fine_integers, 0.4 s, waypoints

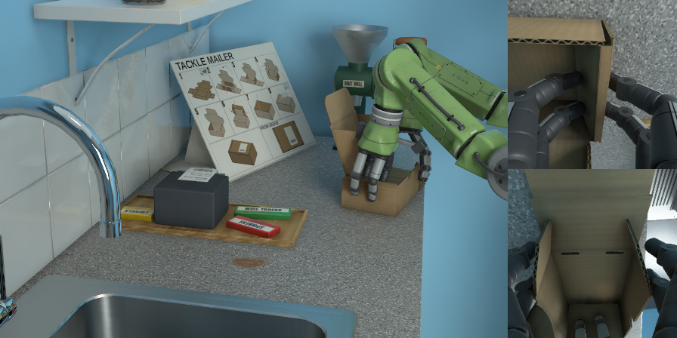R 444 -140 38, 1 29 -96, -100 5 0, 109, tips 19 -62 147, 18 62 147, -18 63 147, -18 -63 146. L 462 35 44, 18 -1 -98, 5 100 0, 19, tips 18 18 145, 18 -17 145, -18 -14 145, -18 17 145. Base. Camera 121 1423 532, 37 -88 -30, -92 -40 1
44418,-14013,3792,-20053,21131,3043,10852,1853,-6239,14677,1842,6214,14697,-1842,6300,14663,-1842,-6294,14619,46213,3517,4448,789,29615,-124,1879,1821,1775,14477,1842,-1704,14458,-1842,-1381,14453,-1842,1689,14481,0,0,0

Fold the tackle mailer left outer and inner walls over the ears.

44477,-13991,3731,-20033,21128,3003,11211,1853,-6448,14678,1842,6414,14697,-1842,5307,14862,-1842,-5598,14830,46172,3707,4139,837,29668,-148,0,1822,1128,14299,1842,-1029,14200,-1842,-220,14006,-1842,138,13927,-1,-8,-4
